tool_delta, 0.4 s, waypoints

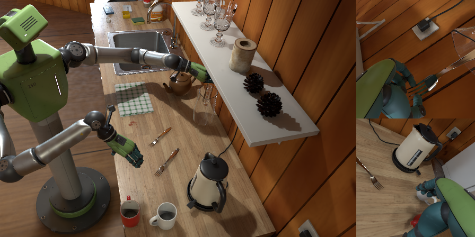R -126 960 671, 0 100 0, 97 0 -24, 96, tips 15 -12 123, 21 106 124, 4 106 125, -13 107 122, -28 104 102. L 256 849 1109, 89 15 44, -44 -7 90, 9, tips 18 -30 107, 18 -62 107, 7 -45 63, -10 -43 56, -22 -42 51. Camera 1177, 6 73 68, 100 -9 0

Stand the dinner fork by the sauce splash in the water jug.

R500500500 L568505520502512494491t500489493i501508498m500500500r500500500l500500500
